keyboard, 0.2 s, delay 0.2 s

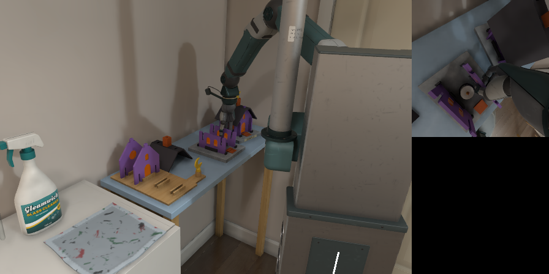R 80 535 1270, -26 79 -56, 37 62 70, 0, tips 24 59 116, 23 68 95, 5 69 101. Base. Camera 582, 1 40 92, 100 -2 0

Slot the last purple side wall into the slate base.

> r1
